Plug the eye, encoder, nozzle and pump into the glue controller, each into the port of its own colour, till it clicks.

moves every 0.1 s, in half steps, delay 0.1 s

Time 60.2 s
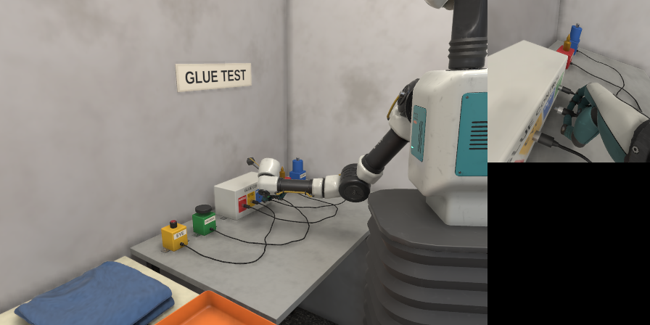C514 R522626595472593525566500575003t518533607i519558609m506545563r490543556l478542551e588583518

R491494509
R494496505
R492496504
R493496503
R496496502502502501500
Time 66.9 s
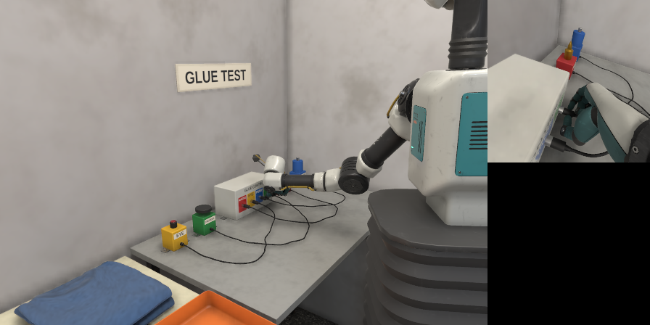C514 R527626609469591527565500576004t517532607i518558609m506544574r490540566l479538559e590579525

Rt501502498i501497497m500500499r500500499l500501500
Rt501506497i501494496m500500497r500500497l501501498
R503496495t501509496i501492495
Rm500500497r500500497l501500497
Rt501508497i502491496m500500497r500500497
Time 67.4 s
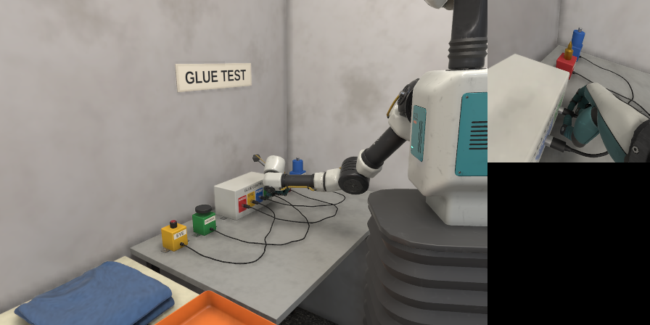C514 R527626609469591527565500576002t518533605i519557607m506544571r490540563l479539557e590579525

Rm500500497l500500498
Rt500507497m500500497r500500497l500500498
Rm500500497l500501498
Ri501490495m500500497r500501497l500501498
hold
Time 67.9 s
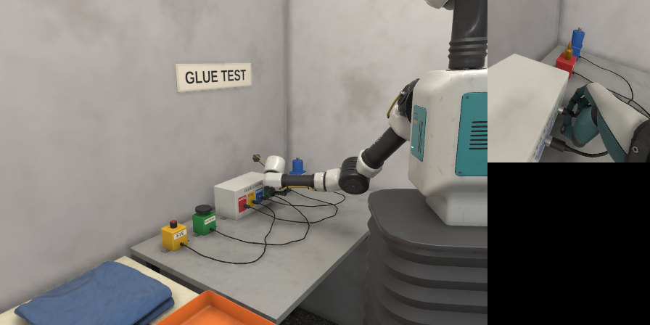C514 R527626609469591527565500576002t518534606i519557608m507544566r490540559l479540554e590579525

Rm500500497r500501498l500501498
hold
hold
Rm500501499r499501499l500501499
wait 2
R500494497t501513493i502486491r500501500
R496494499t502517490i504482488
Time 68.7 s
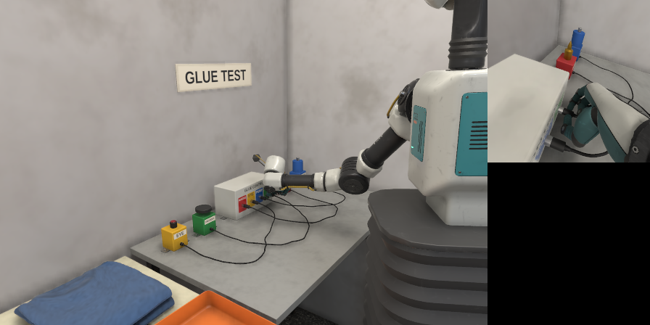C514 R527626609469591527565500576002t518534606i519557608m507545563r490542557l478542551e590579525

R493492503t502518490i503481487r500501499
R490492503t502519489i503480486
hold
Rt504518490
hold
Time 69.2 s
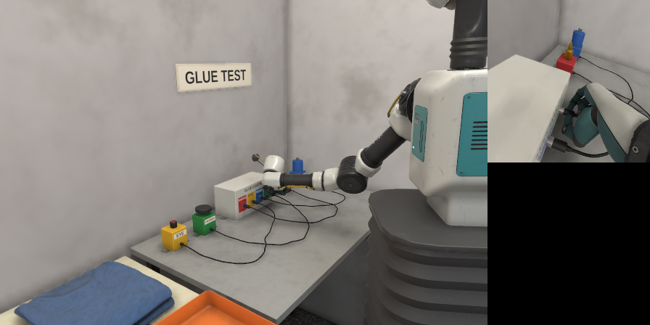C514 R527626609469591527566500575002t516535606i519557608m507545563r490543556l478542551e588578524

hold
R498494499
R502494497
R505494493
R506494492
R506494492
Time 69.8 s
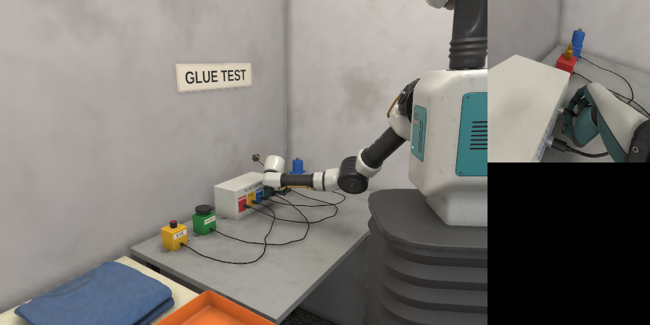C514 R527626609469591527565500576002t517534606i519557608m507545563r490543556l478542551e590579525

hold
hold
hold
R505494496
R507494497
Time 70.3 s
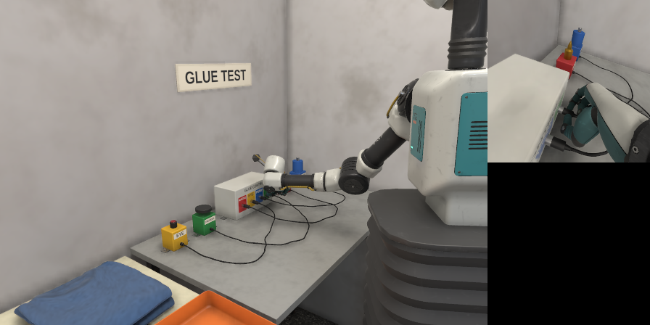C514 R527626609469591527565500576002t518534606i519557608m507545563r490543556l478542551e591579525

hold
hold
R508496496
hold
hold
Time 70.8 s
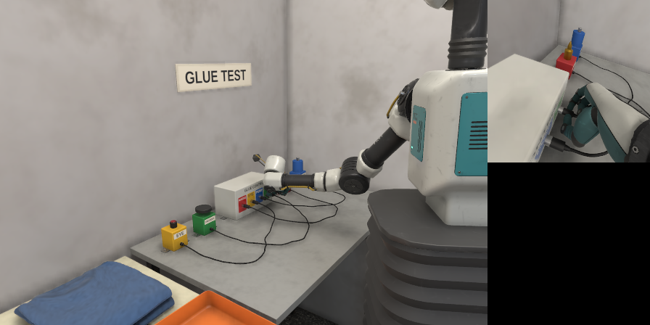C514 R527626609469591527565500576002t518534606i519557608m507545563r490543556l478542551e591579525

hold
hold
R506496495
R509496494
R511496491
hold
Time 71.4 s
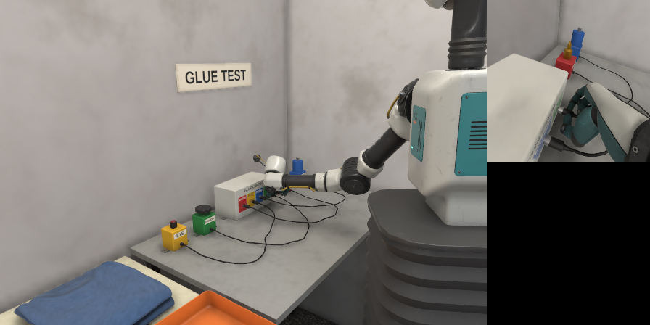C514 R528626608469591527565500576002t518534606i519557608m507545563r490543556l478542551e592579525

hold
hold
hold
hold
R503494500
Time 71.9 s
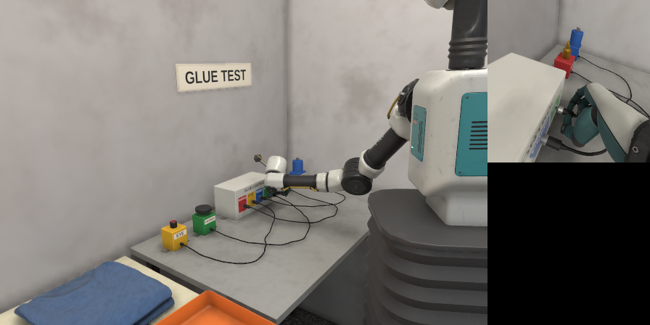C514 R529626608469591527565500576002t518534606i519557608m507545563r490543556l478542551e593580525

R499494502
R495492504
R492492504
R489492505
R489492505
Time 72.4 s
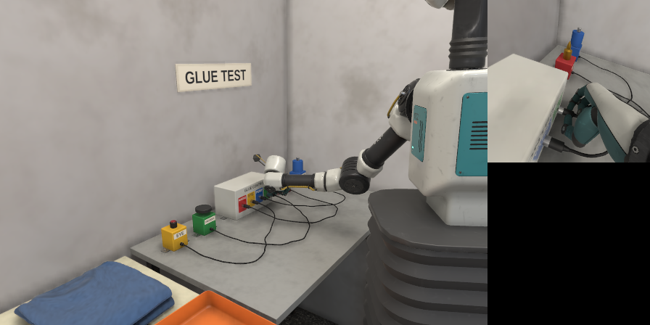C514 R527626609469591527565500576002t517534606i519557608m507545563r490543556l478542551e590579525

hold
hold
hold
R502494497
R507494493
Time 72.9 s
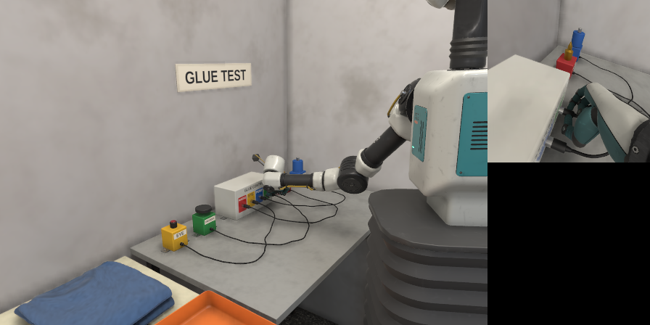C514 R527626609469591527566500576002t517534606i519557608m507545563r490543556l478542551e589578525

R514494488
R520494482
R526496477
R530494475
R522494483
